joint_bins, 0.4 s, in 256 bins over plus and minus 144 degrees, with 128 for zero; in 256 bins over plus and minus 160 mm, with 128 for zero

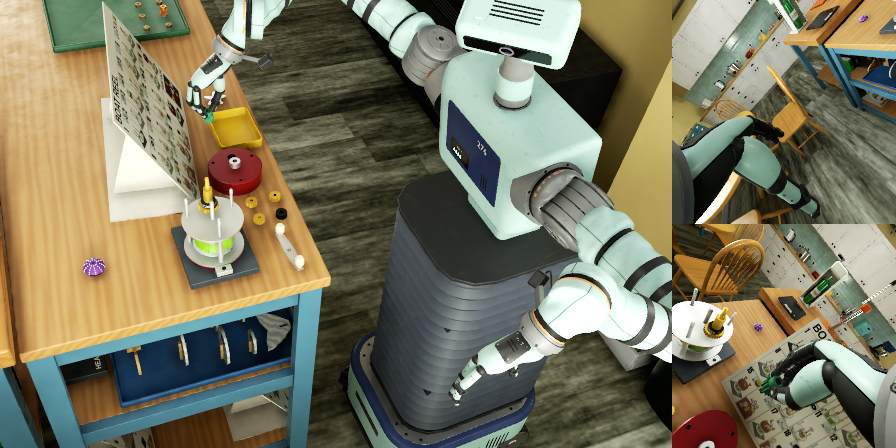R joints 104 91 -83 110 105 -69 59, 538 -304 228, 0 1 -100, 99 12 0, 5, tips 11 31 103, 21 50 106, 5 46 103. L joints -27 83 65 123 121 -99 53, 356 448 249, 0 0 -100, -100 0 0, 81, tips 13 10 103, 18 -89 104, 3 -90 105. Torso joints 215. Base. Camera 854 865 1188, -33 -60 -73, -91 40 8

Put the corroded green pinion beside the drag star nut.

119 139 127 127 131 139 109 0 128 128 128 128 128 128 128 128 128 128 128 128 128 128 128 128 255 128 128 128 128 128 128 128 128 128 128 128 128 128
